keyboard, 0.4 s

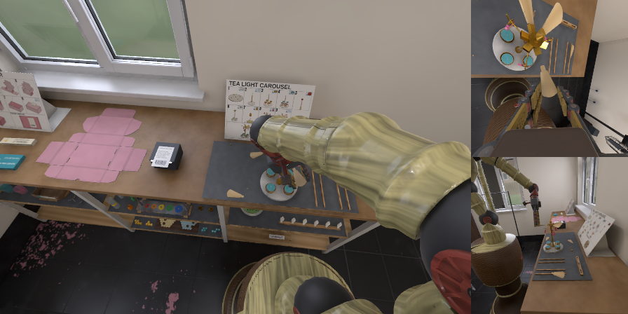R 216 616 339, 51 86 1, 86 -51 5, 36. Base. Camera 865, 0 82 57, 100 0 0

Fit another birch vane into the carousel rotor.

> a2 f3 w8 q1 x9
